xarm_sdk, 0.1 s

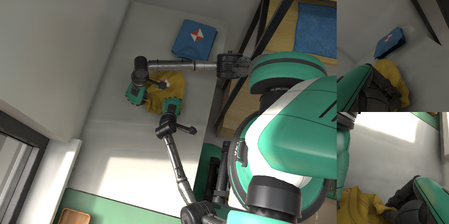R 460 -220 77, -11 -30 -95, 31 90 -32, 0, tips 18 41 125, 22 55 127, 4 47 125, -13 47 122, -28 49 109. L 313 -226 41, 1 -27 -96, -3 96 -27, 0, tips 16 -40 124, 22 -51 126, 4 -48 125, -12 -47 122, -28 -49 109. Base. Camera 247 195 1199, 8 -32 -94, -97 -24 0
right.set_servo_cartesian([459.9, -220.3, 76.9, -161.6, -0.3, 161.0])
right.set_gripper_position(0)
right.move_thumb(18.2, 40.6, 124.8)
right.move_index(21.8, 55.3, 127.0)
right.move_middle(3.8, 47.4, 125.4)
right.move_ring(-12.8, 47.3, 121.6)
right.move_little(-28.0, 49.3, 108.7)
left.set_servo_cartesian([313.1, -225.9, 41.0, -164.3, 0.0, -178.0])
left.set_gripper_position(0)
left.move_thumb(15.9, -40.5, 124.3)
left.move_index(22.3, -51.4, 126.0)
left.move_middle(4.0, -47.9, 124.7)
left.move_ring(-12.4, -46.8, 122.0)
left.move_little(-27.9, -48.8, 109.0)
base.move(0.0, 0.0, 0.0)

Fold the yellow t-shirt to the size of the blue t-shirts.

right.set_servo_cartesian([464.5, -217.0, 86.4, -162.7, -0.5, 161.5])
right.move_thumb(22.4, 86.7, 95.0)
right.move_index(18.0, 23.6, 110.8)
right.move_middle(5.4, 34.8, 117.5)
right.move_ring(-12.6, 47.3, 121.2)
right.move_little(-27.9, 49.8, 109.2)
left.set_servo_cartesian([308.5, -220.1, 57.8, -163.7, -0.4, -178.0])
left.move_thumb(22.3, -84.7, 95.5)
left.move_index(17.3, -22.4, 110.0)
left.move_middle(5.2, -36.6, 118.0)
left.move_ring(-12.4, -47.4, 121.9)
base.move(0.2, 0.1, 0.0)
